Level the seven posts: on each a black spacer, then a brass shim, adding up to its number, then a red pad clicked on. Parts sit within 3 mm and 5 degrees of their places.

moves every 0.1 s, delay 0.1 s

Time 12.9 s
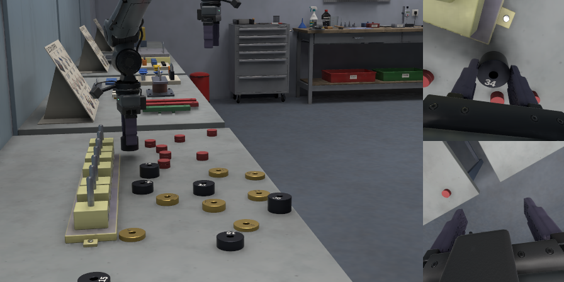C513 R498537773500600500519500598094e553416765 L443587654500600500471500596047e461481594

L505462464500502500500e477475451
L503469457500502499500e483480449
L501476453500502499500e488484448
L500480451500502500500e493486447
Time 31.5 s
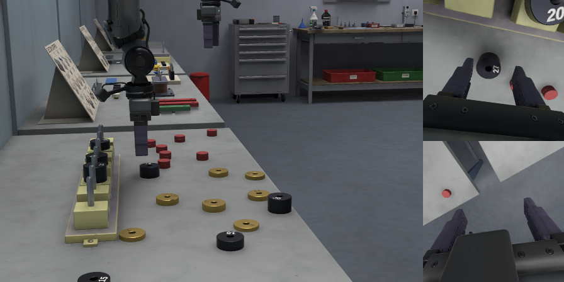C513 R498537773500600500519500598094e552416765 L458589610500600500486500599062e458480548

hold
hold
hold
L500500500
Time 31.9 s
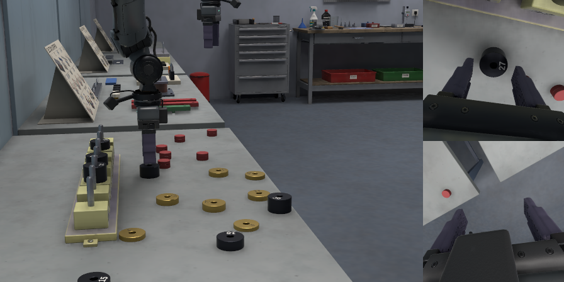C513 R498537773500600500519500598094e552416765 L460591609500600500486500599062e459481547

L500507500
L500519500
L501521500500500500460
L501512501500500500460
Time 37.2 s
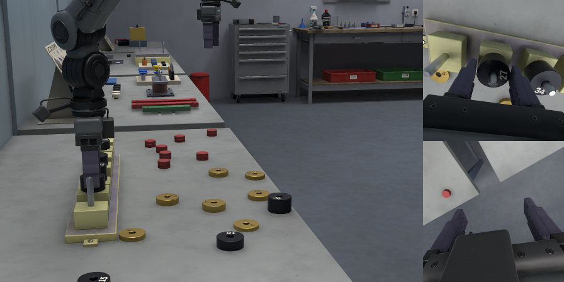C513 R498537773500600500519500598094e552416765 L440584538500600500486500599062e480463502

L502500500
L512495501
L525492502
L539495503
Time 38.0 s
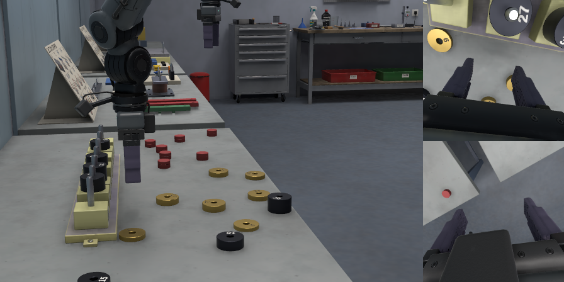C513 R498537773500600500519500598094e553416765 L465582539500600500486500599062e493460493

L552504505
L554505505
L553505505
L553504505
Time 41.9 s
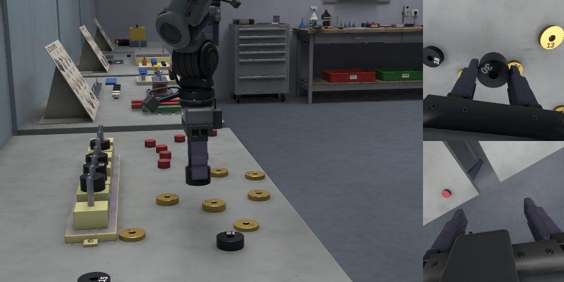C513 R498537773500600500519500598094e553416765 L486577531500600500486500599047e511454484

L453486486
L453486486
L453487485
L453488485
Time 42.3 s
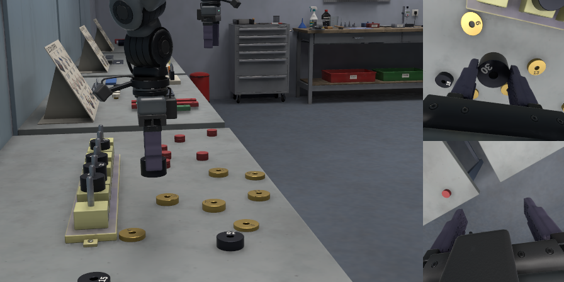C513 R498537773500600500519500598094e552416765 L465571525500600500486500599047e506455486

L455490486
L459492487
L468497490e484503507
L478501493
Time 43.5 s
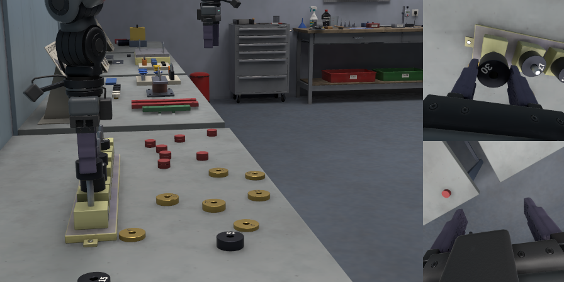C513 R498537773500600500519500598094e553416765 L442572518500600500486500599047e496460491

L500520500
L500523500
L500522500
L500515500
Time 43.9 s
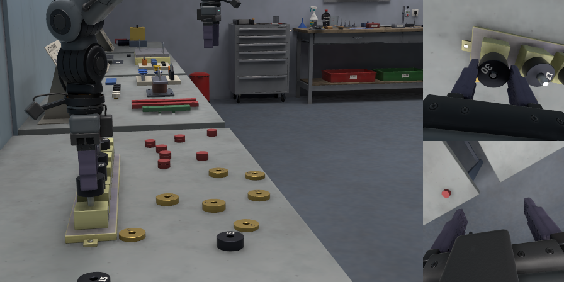C513 R498537773500600500519500598094e553416765 L442582518500600500486500599047e493464494

L500507500
hold
hold
L500500500500500500515
hold
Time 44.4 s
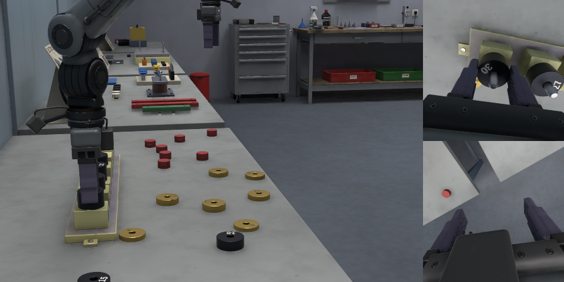C513 R498537773500600500519500598094e553416765 L442585518500600500486500599047e492465494

hold
hold
hold
hold
L500498500
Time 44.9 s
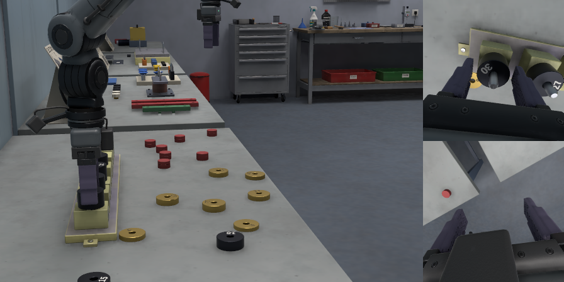C513 R498537773500600500519500598094e553416765 L442585518500600500486500599062e492466494

L500487499
L500473497
L501461491
L503458483
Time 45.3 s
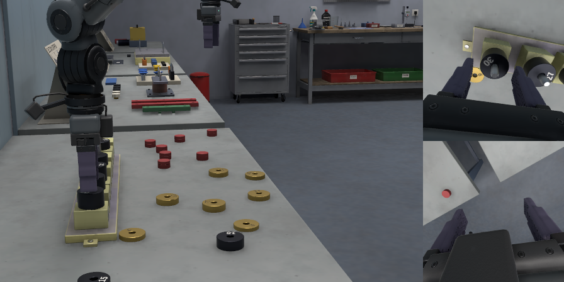C513 R498537773500600500519500598094e553416765 L442574516500600500486500599062e496460491

L507475469
L510497458
L510514454
L509523455
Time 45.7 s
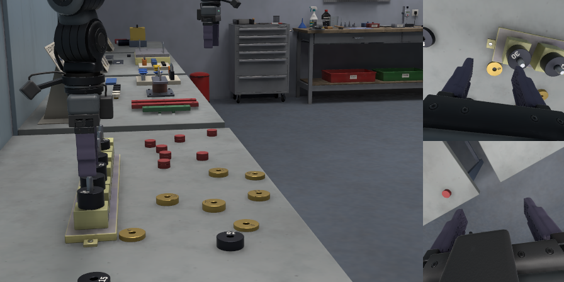C513 R498537773500600500519500598094e553416765 L446570499500600500486500599062e503456487

L510527456
L510528456
L509527456
L509526456
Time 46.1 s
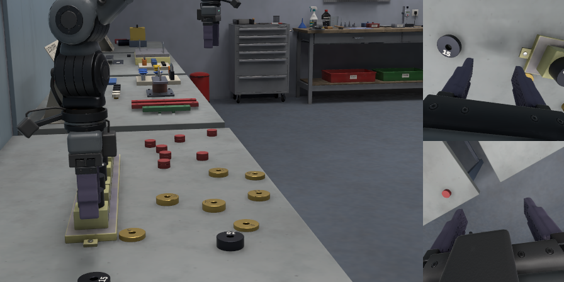C513 R498537773500600500519500598094e553416765 L450583480501600500486500599062e502460488

L508524458e489514508
L508522461
L505517471
L505514482
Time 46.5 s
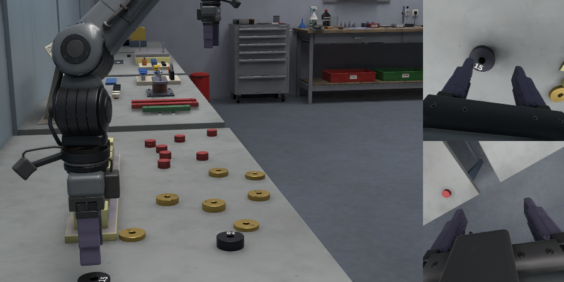C513 R498537773500600500519500598094e552416765 L453592463500600501486499599062e497468492

L502508491
hold
hold
hold
L500512500
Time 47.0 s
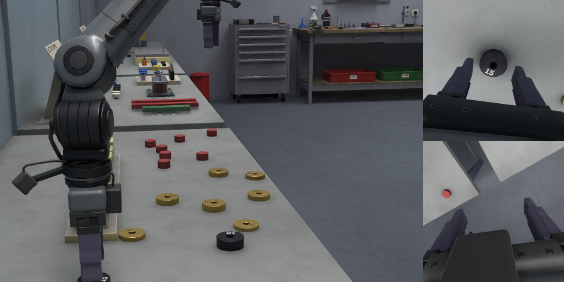C513 R498537773500600500519500598094e552416765 L454594461500600500486500599062e496470493

L500521500500500500460
L501517502500500500460
L500507500500500500460
hold
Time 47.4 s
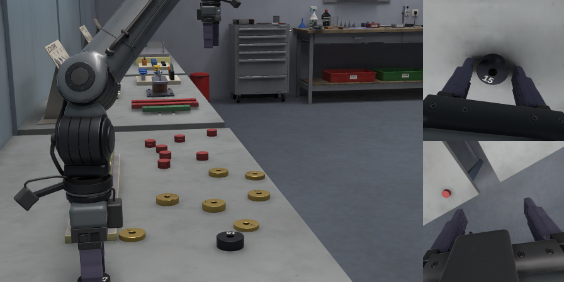C513 R498537773500600500519500598094e552416765 L454601461500600500486500599062e494476497

L500501500500500500460
L500500500499500500460
L500500500499500500490
L500500500500500500490
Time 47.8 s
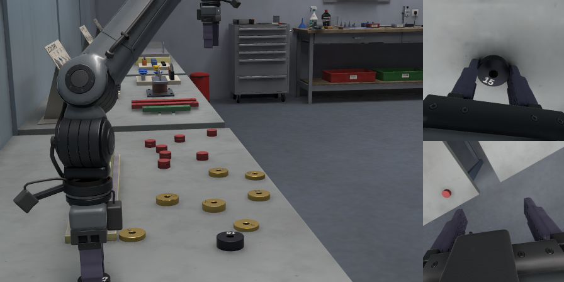C513 R498537773500600500519500598094e552416765 L454601461500600500486500599047e494476497

L500501500500500500490
hold
hold
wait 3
L499488506
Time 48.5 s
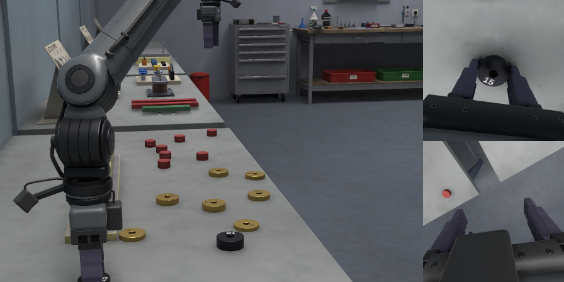C513 R498537773500600500519500598094e552416765 L454601461500600500486500599047e494476497

L498476514
L495468524
L494466535
L492468542501500500500
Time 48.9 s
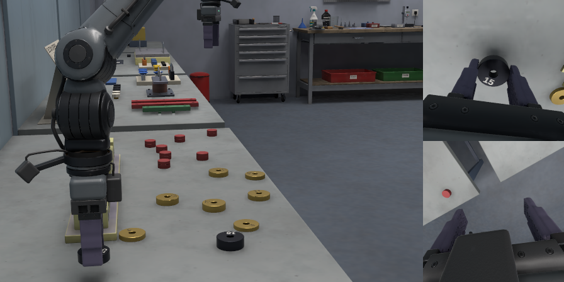C513 R498537773500600500519500598094e553416765 L452588472500600499486501599047e500463490

L492471544
L492474546
L492477547
L492480547
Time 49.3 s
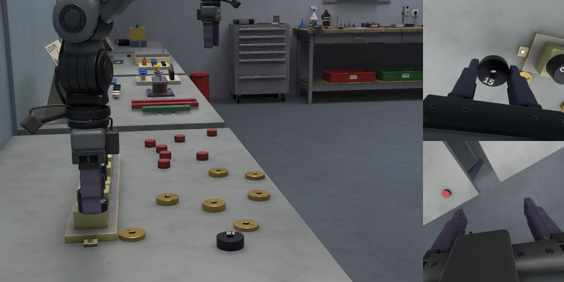C513 R498537773500600500519500598094e552416765 L449577492500600500486500599047e504457487

L491481549
L491483550
L491485550
L491486550
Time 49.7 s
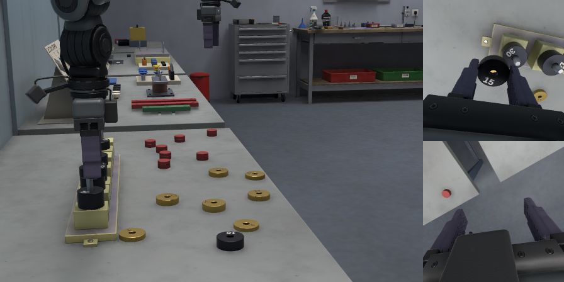C513 R498537773500600500519500598094e552416765 L445569513500600500486500599047e500457489

L491488550e480505510
L492490551e476505513
L492491551
L491493551
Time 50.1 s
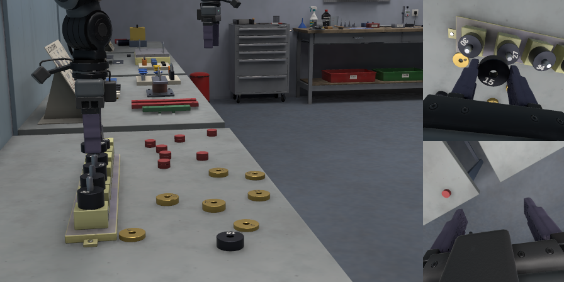C513 R498537773500600500519500598094e552416765 L442565536500600500486500599047e491460494

L491495551
L491497552
L491499552
L491501552
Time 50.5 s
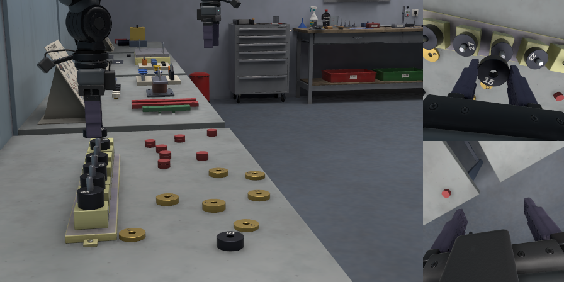C513 R498537773500600500519500598094e552416765 L438563559500600500486500599047e478465505

L491502552e470510535
L491505551e471509538
L491507550
L492510548
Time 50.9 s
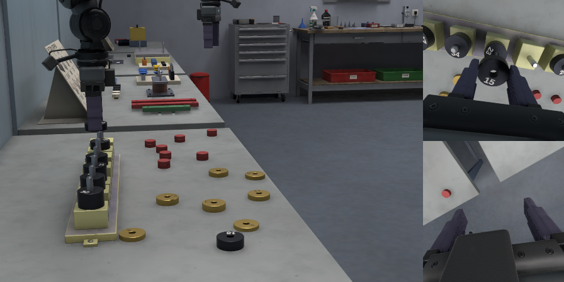C513 R498537773500600500519500598094e552416765 L434566582500600500486500599046e465470522

L493512543
L495513532
L497511520
L498506509
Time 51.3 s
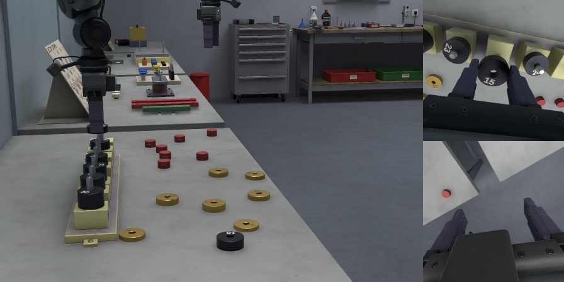C513 R498537773500600501519499598094e552416765 L432571596500600500486500599046e460475535

hold
hold
hold
L500504500
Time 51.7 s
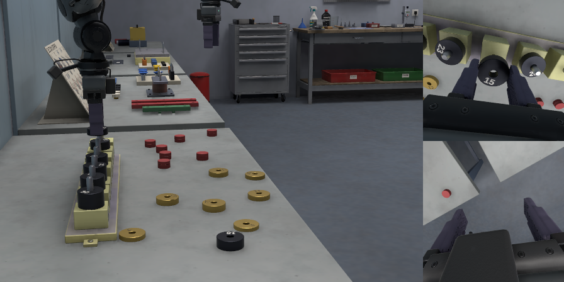C513 R498537773500600500519500598094e553416765 L432572597500600500486500599046e460475535

L500508500
L500509500
L499510500
L500518500
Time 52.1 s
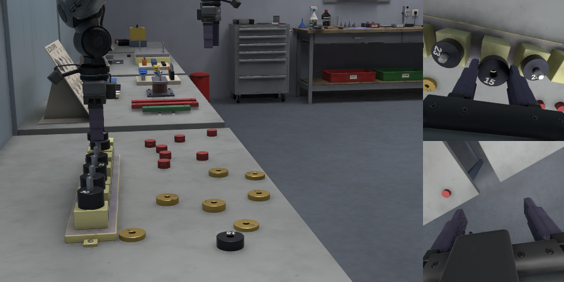C513 R498537773500600500519500598094e553416765 L432576597500600500486500599046e460477536

L500524500
L500519500
L500509500
L500503500
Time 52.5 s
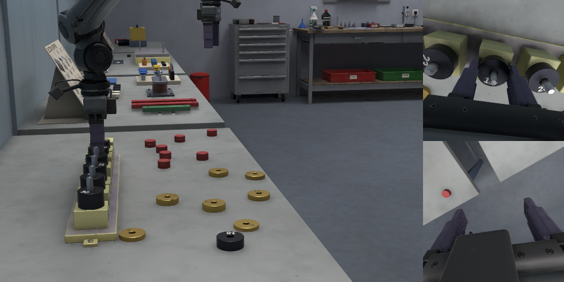C513 R498537773500600500519500598094e553416765 L432584597500600500486500599046e461481539

hold
hold
L500501500500500500516
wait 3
L500500500
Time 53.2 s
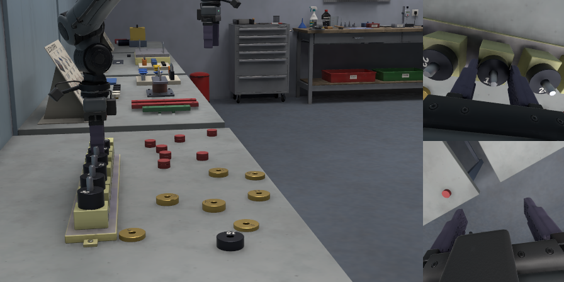C513 R498537773500600500519500598094e553416765 L432584597500600500486500599062e461481539

hold
L506497501
L518494502
L533495502
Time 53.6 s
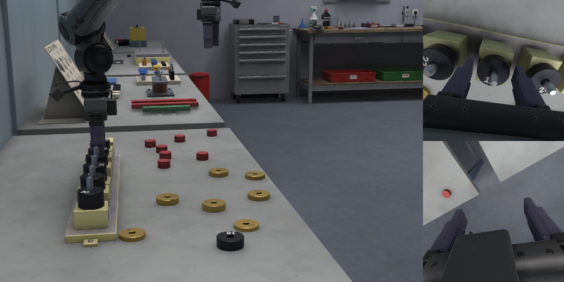C513 R498537773500600500519500598094e553416765 L434583597500600500486500599062e462481537

L545500503
L552504504e508506490
L554506504e508508492
L553507504e508511495
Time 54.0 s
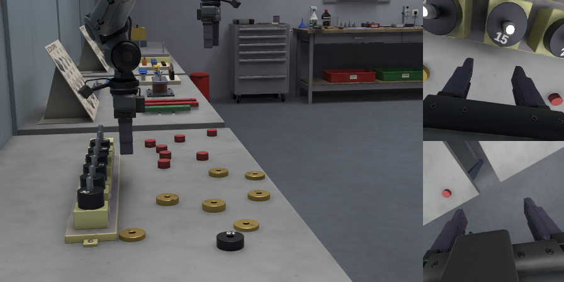C513 R498537773500600500519500598094e553416765 L454583599500600500486500599062e466484532

L554508504
L553507504
L552507505
L553508504
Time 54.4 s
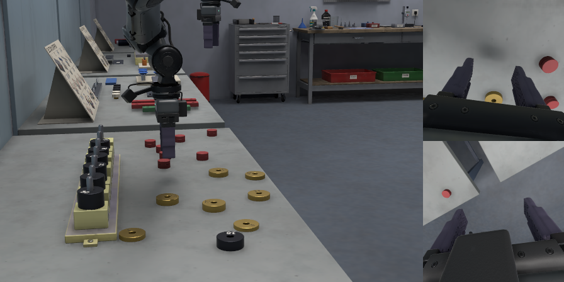C513 R498537773500600500519500598094e553416765 L477587600500600500486500599062e470491532

L553508505
L553508504
L553508504
L552508504e511521515
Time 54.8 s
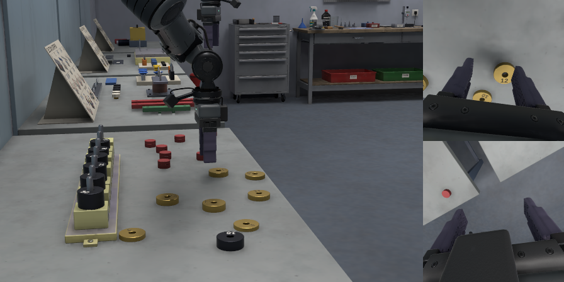C513 R498537773500600500519500598094e553416765 L501590602500600500486500599062e475500536

L548508504e512520517
L539509504
L529511502
L516508501
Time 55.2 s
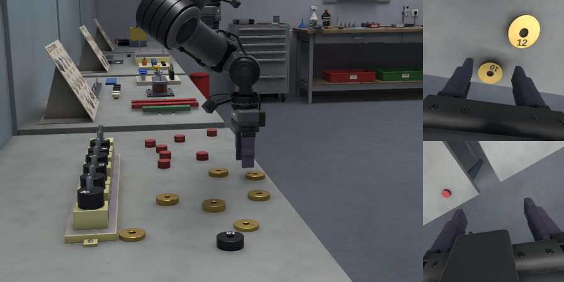C513 R498537773500600500519500598094e553416765 L520594603500600500486500599062e480508541

L506504500
hold
hold
hold
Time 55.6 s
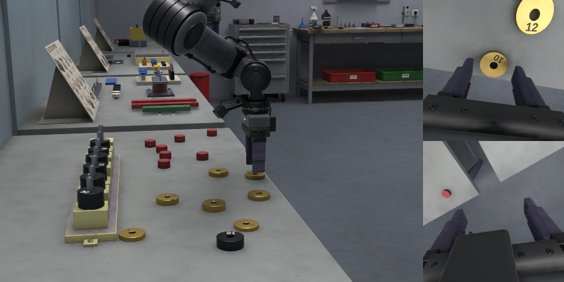C513 R498537773500600500519500598094e553416765 L523596603500600500486500599062e481509541

L499509501
L499518501500500500460
L500514500500500500460
L500505500500500500460
